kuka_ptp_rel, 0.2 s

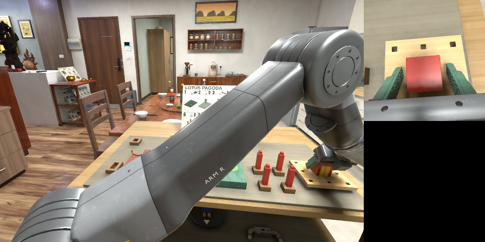R joints 66 65 52 -138 -53 -88, 518 -610 922, 59 -1 -81, -2 -100 0, 70. Torso joints 473. Base. Camera -97 -183 1299, 93 11 -34, 11 -99 0

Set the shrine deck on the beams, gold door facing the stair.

PTP_REL {A1 -0.05, A2 -0.03, A3 -0.01, A4 -0.40, A5 0.30, A6 0.07}
GRIP(29.8)
